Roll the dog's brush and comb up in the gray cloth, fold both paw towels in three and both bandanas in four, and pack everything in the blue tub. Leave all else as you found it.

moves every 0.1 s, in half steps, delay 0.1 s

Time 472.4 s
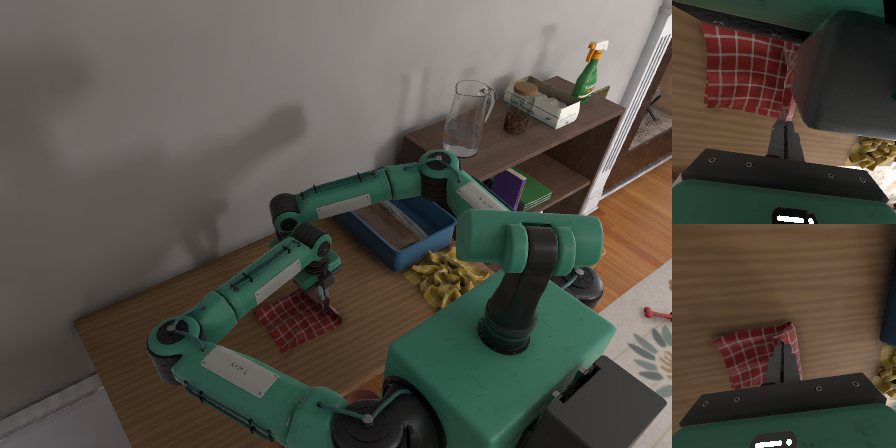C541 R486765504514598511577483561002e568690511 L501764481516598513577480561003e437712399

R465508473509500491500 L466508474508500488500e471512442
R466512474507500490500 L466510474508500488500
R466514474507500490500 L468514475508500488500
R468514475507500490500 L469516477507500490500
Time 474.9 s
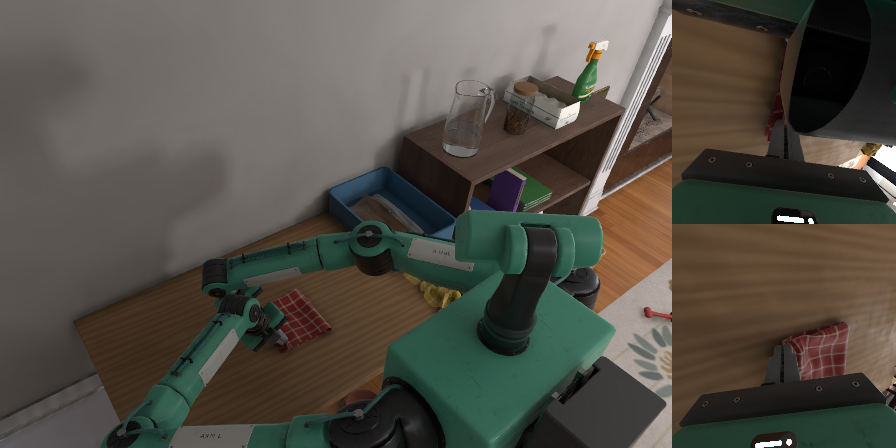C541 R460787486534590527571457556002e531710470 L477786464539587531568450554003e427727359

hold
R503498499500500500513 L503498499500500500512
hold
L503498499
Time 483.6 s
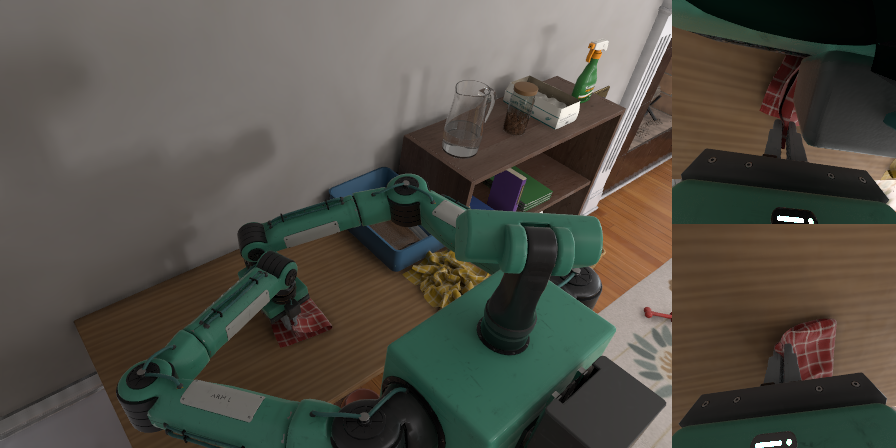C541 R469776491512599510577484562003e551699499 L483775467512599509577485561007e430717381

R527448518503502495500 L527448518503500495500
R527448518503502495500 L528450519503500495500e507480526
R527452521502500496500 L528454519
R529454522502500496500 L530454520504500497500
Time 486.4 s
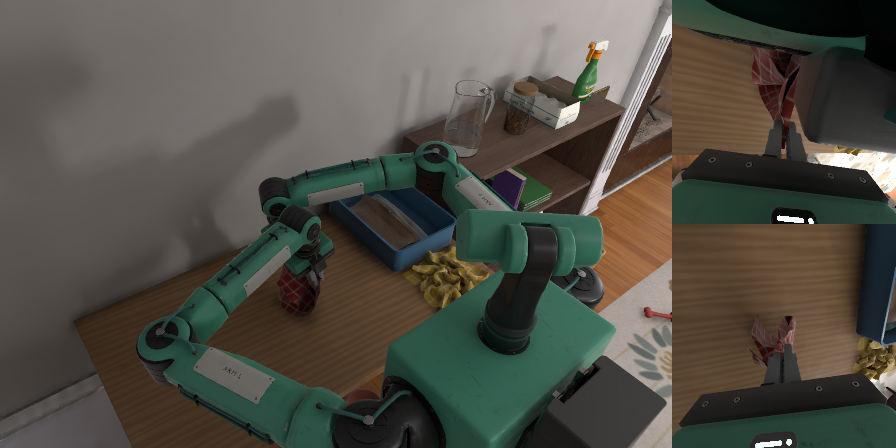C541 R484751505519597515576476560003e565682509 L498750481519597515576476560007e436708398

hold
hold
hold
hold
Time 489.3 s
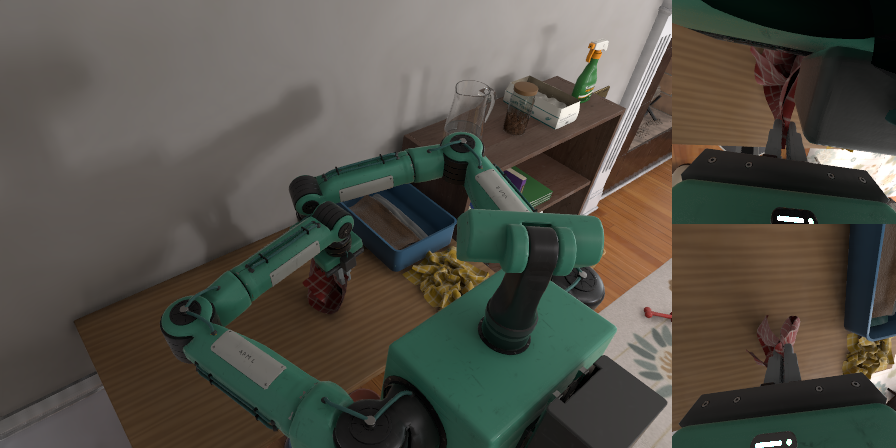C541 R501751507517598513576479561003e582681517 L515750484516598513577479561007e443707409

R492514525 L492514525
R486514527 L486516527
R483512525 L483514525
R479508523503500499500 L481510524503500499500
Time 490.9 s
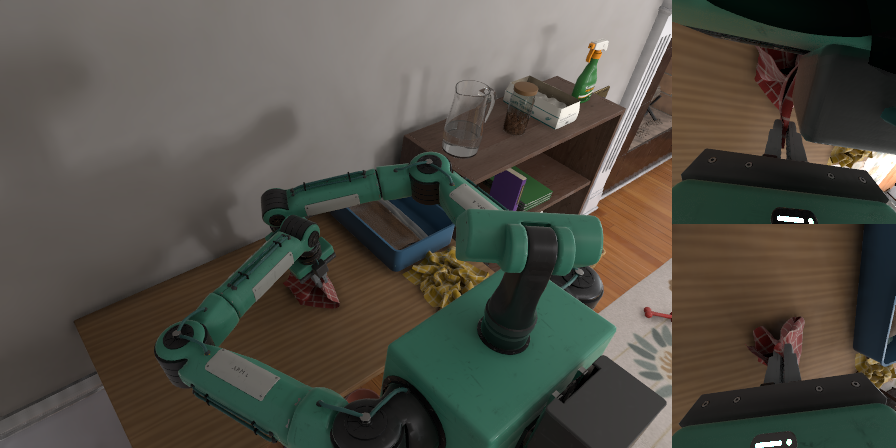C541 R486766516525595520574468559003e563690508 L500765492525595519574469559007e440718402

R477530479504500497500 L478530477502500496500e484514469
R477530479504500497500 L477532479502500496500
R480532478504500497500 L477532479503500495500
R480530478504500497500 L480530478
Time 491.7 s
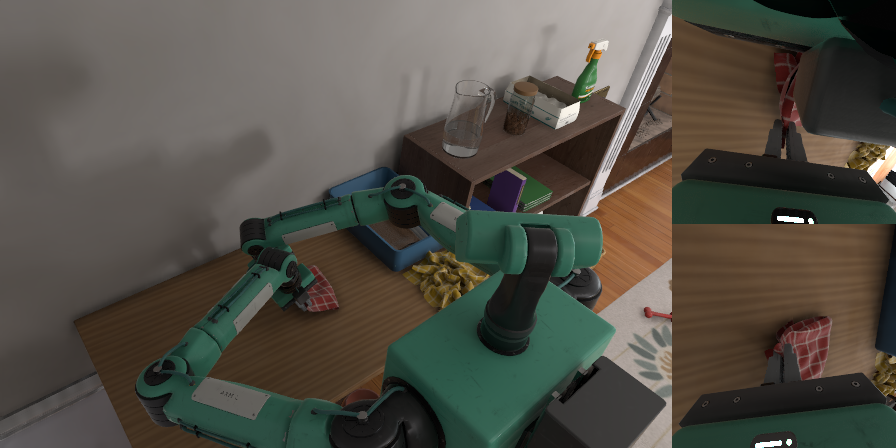C541 R477779508530592523573462557003e549699497 L491778484530593523573462557007e434725388

R484524483 L487526482
R486522484 L486522484
R490516488 L489516487
R497510492 L496510491
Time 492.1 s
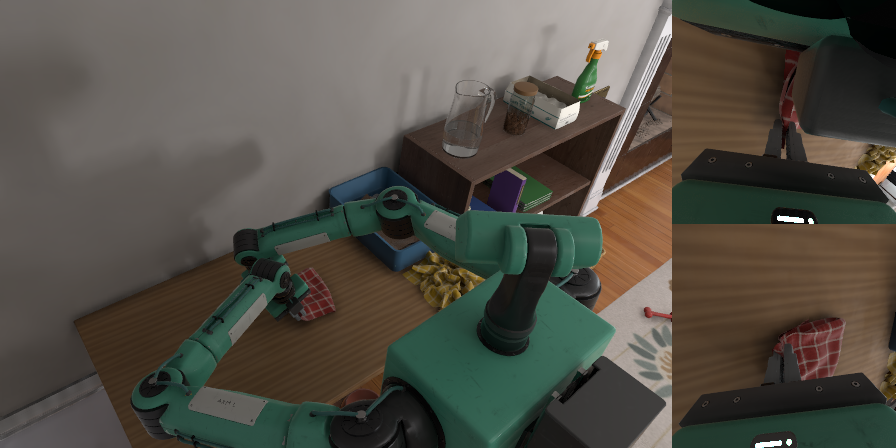C541 R473784504530592524573462557003e545704492 L487783480530593523573462557007e433728383

R500504496
hold
hold
hold
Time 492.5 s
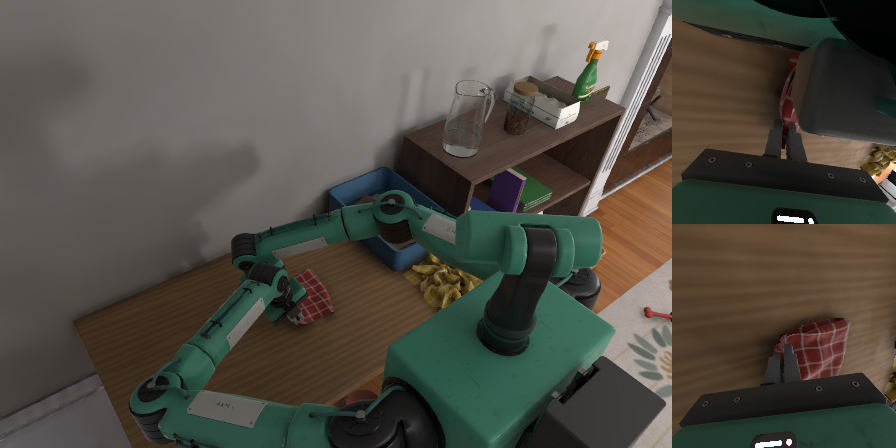C541 R472786503530593524573462557003e544705491 L486785479530593523573462558007e433728382

R503496499500500500511 L503498499500500500510
L503498499500500500508
hold
hold
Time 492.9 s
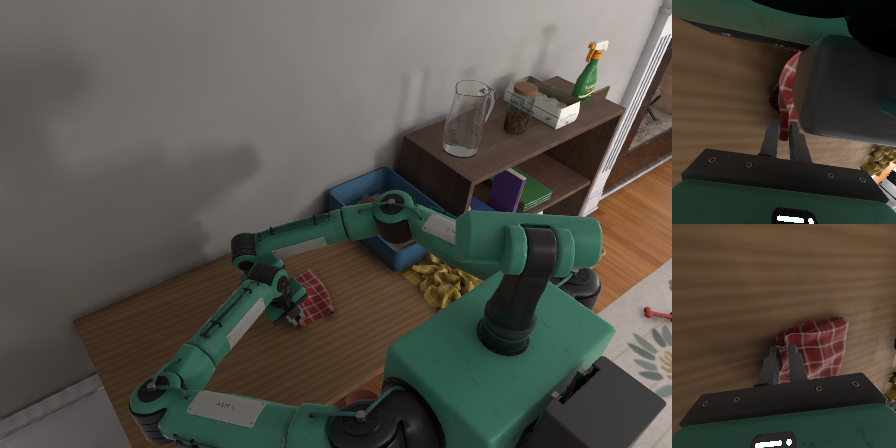C541 R472786503530593524573462557014e544705491 L486785479530593523573462558015e433728382

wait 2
R498498495499500502500 L497498496499500502500
R490498488498500504500 L491496491498500504500
R486494484496500507500 L484492487497500505500
R486488484494500508500 L481488484496500507500
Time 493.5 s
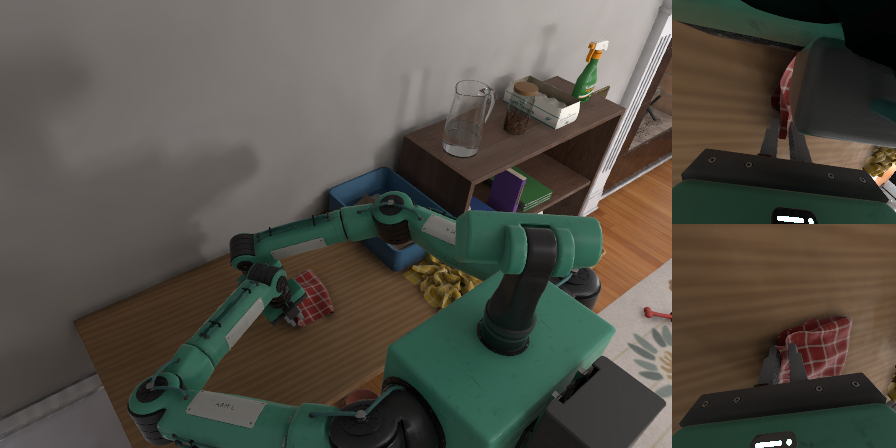C541 R470786502528593523573464558014e544705491 L485785478528593522573464558015e433728381

R489484490493502510500 L483484485494502508500e495478502
R496480495492504512510 L488478489493506510510
R505468503492510516500 L488466492494514517500
R515458510491514518510 L491460491492522520508
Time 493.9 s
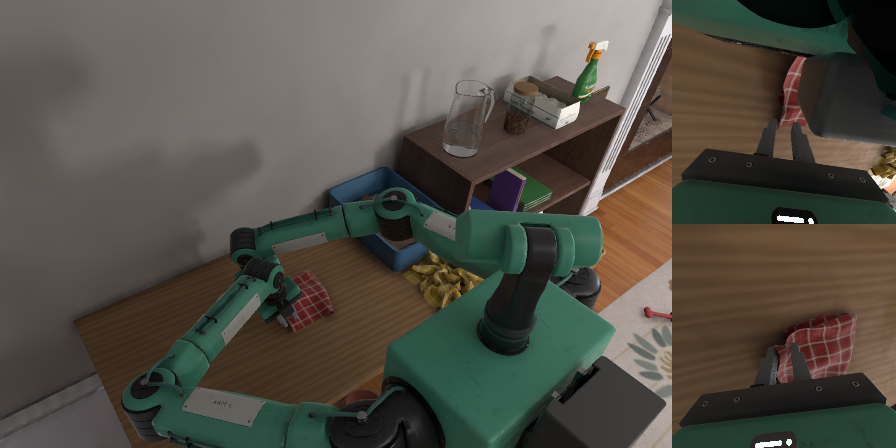C541 R468782500522596517577473558024e545704492 L481781475523596518577471557025e431723381

R522458518491518518500e547472544 L491458495491528522500
R527464523492522516500e546482542 L490466497492530520500
R530476524494528512500e543492535 L487478498494532512500e504474522
R534486526495534506500e542498528 L486488497495536506500
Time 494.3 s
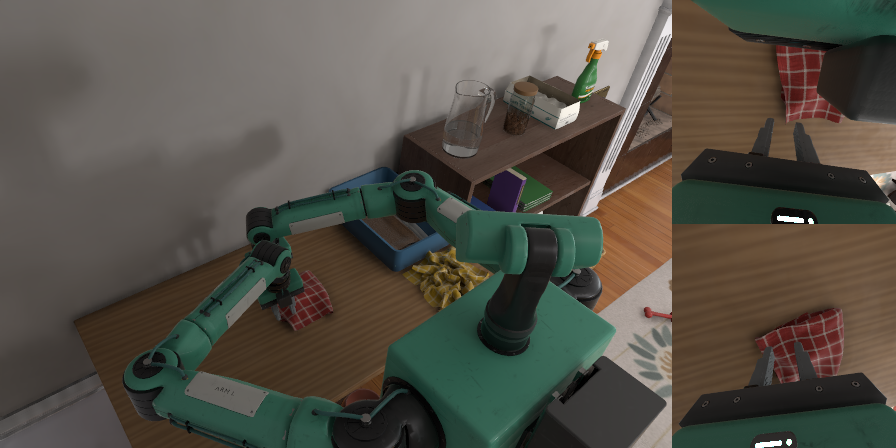C541 R472775504511599509587486547031e555698502 L478774474511599508590487541030e431716386

R538490531495536504500e538500526 L482490500497538505500
R543492531496536503500e543502526 L481496502498536504500
R545492534496536503500e541500526 L480494508496536503500
R545492534496536503500 L478492509495536504500
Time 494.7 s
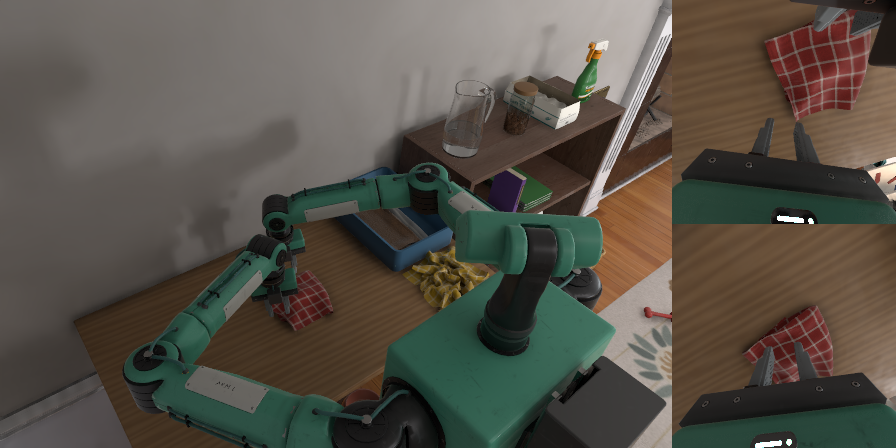C541 R480773511510599503597490523031e564697509 L474772475510599503598490516030e431713388

R545494534496536503500 L478492509497538505500
R543496534496536503500 L477496510498538504500
R540494532498536504500 L476496512498536504500
R535496527498536504504 L477498515498536504504
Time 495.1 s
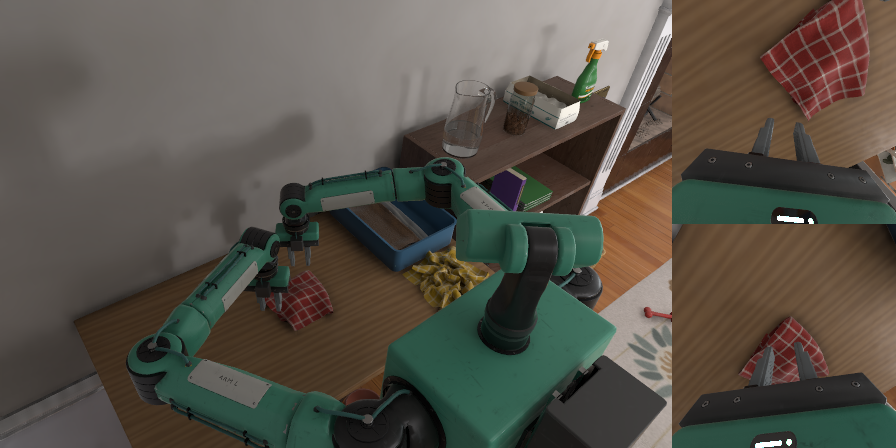C541 R489772519508600498600492497031e574697515 L469771477508600498599492488030e432711390

R529496522496536503500e526498511 L478498516497536505500
R522498518496536503500 L482498518495536504500
R518498514497536501500 L484498523497534501500
R517500511499536497500 L485500528499532497500
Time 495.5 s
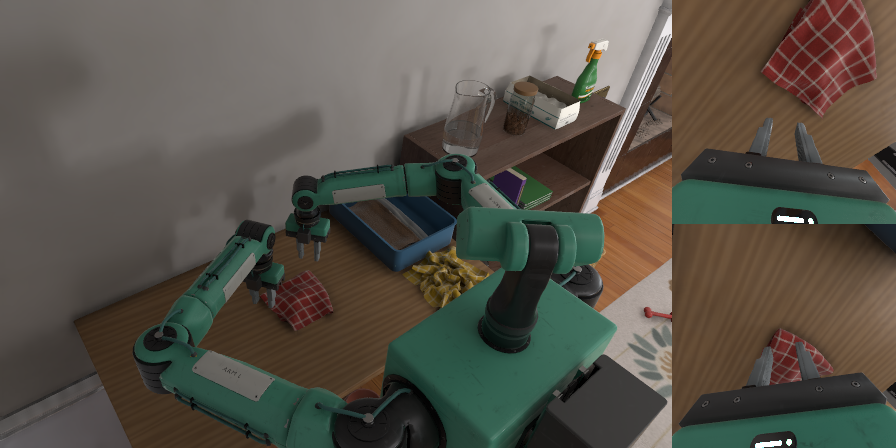C541 R494772523505600495595494470035e582696518 L464771481504600494593494463034e434709395

R512500511500536496500 L486500536500532496500
R511502510500536496500 L489502539500530496500
R510504507500538496500 L494504542500530496500
R509504505498538495500 L498506544502532496500
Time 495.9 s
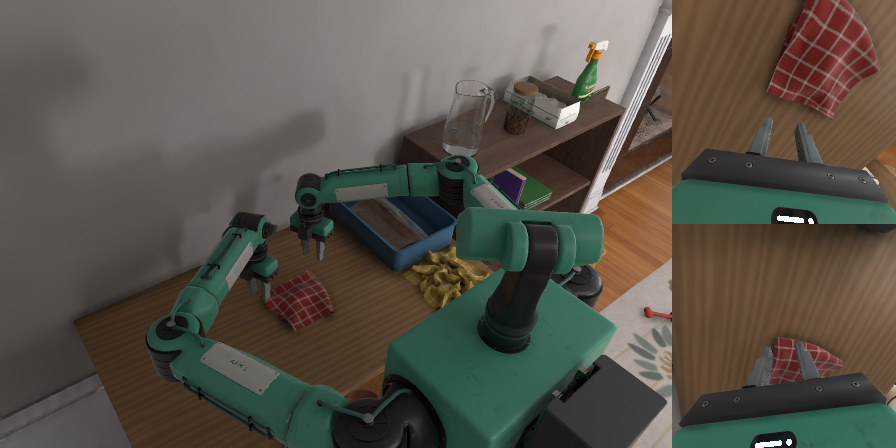C541 R497773526506600493584491446035e584697519 L461772489506599492581490443034e438709401

R507506504498536495500e493504496 L502506539501532498500
R506506501500534496500e490502497 L507506535499530497500e534500542
R502506496500526496500 L516506531499522497500
R497508492499516497500 L522506527501512498500
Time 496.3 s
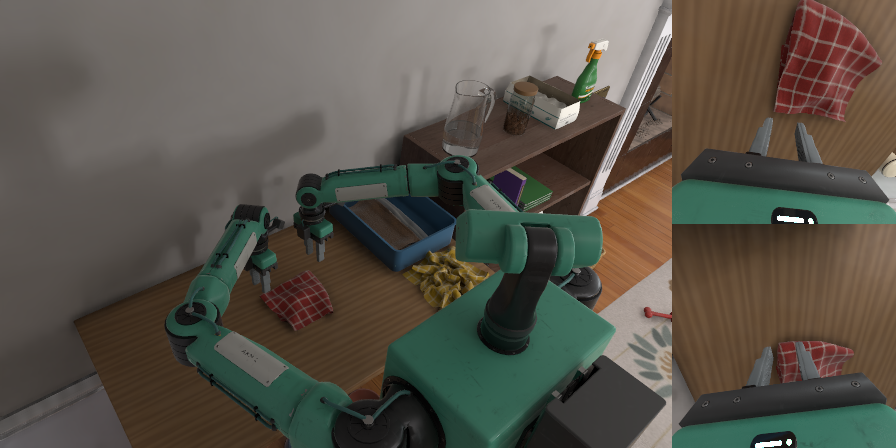C541 R498774527508599491567488426035e583698519 L461774497507599490566488426034e444710410

R491514486498508499500 L530514524501506498500
R486514484498504499500 L532516525499504497500
R486512484 L527512521498504499500
R492508489500502500500 L518506514
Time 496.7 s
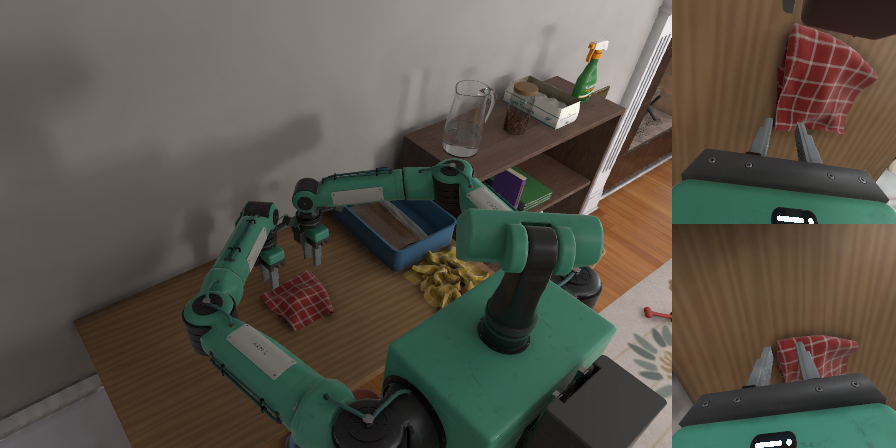C541 R495777524508599489562486423035e581700518 L467777503509599489562486423034e450712416

R496502494 L511500505
hold
hold
L499498497
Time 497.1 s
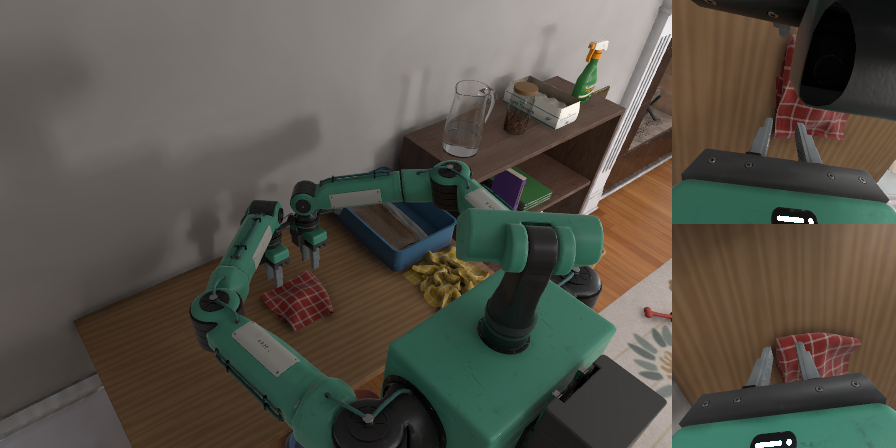C541 R495778524508599489561487422035e580701517 L469777505508599489562486422034e453712419

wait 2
L500498496
R499496497 L498498495
hold
R499498497
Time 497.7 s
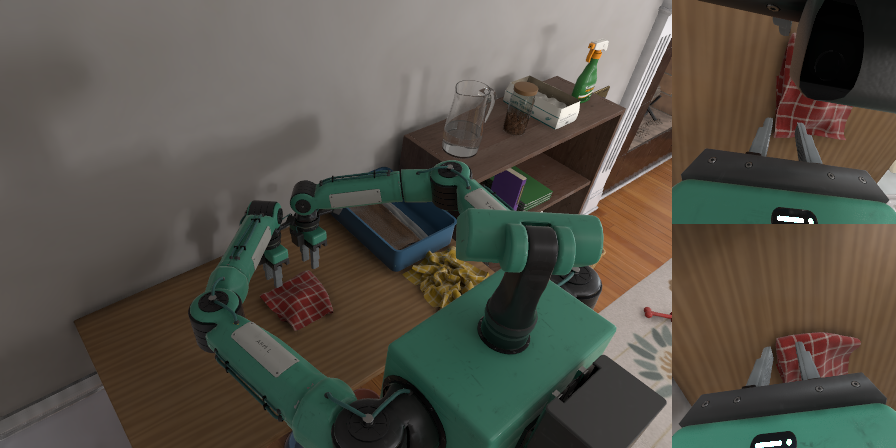C541 R494778524508599489562487422035e580701517 L469777505508599489562486422034e453712419

hold
hold
R496502495 L499504497
R489508495499500497500 L495508497
R483518494 L492516498499500497500
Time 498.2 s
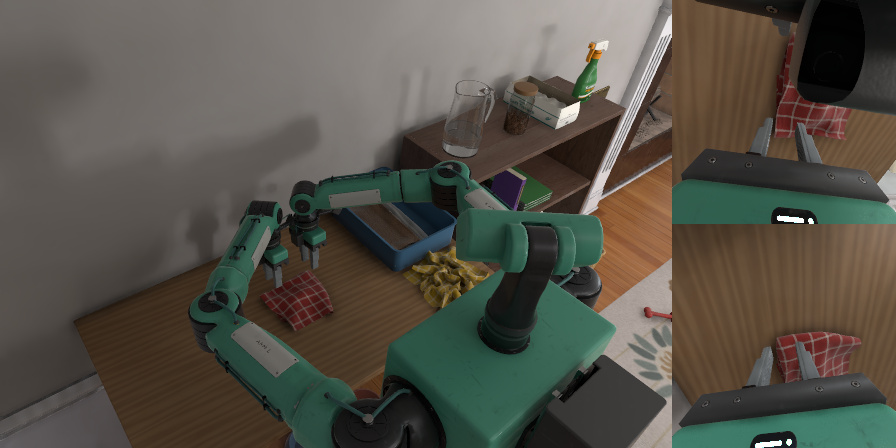C541 R494778523508599489562487422035e579701517 L469778505508599489562486422034e453712418

R483522494499500497500 L490520497
R488524494498500499500 L495524497
R494522495498500499500 L497522496
R499522497 L501520498500500500500
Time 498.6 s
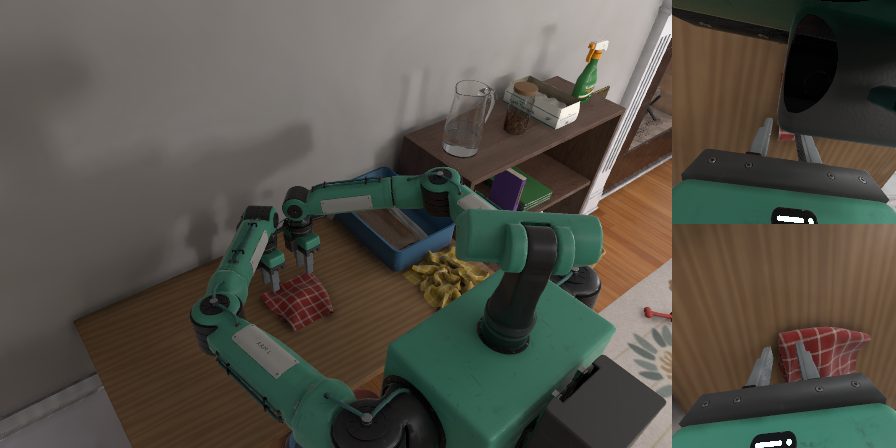C541 R490783523510599488561484423035e574704514 L467782504510599488561485423034e454715419

R501520498e488510492 L501518498
R501514498 L502514496
R501506498 L502508496
hold
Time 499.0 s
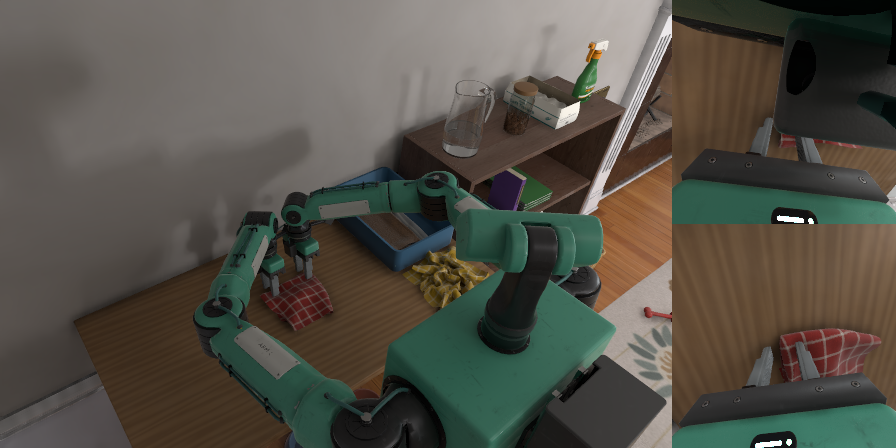C541 R490787522510599488561484423035e572706513 L467786504510599488561485423034e454717419

hold
L501498498
R501498498
hold
R501502498 L502502496
R502504496 L502504496
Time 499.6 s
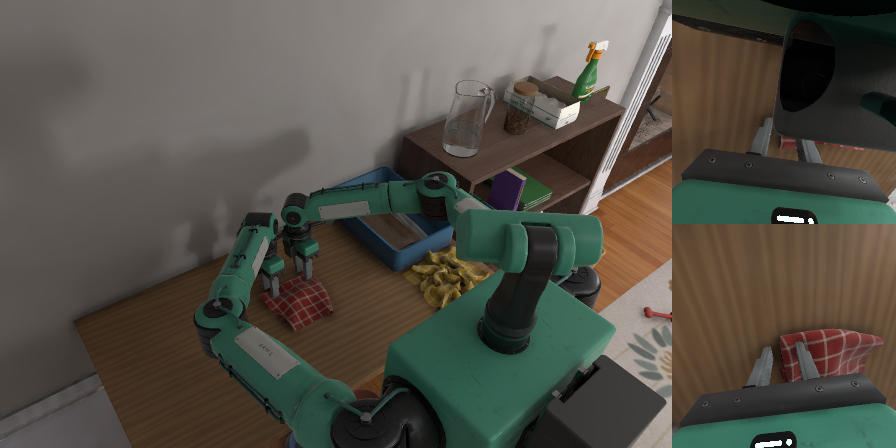C541 R490788522510599488561484423035e572707513 L466787504510599488561485423034e455717419

R502506496 L502506496
R502504496 L502506496
R502504496 L504506497
R502504496 L502506496
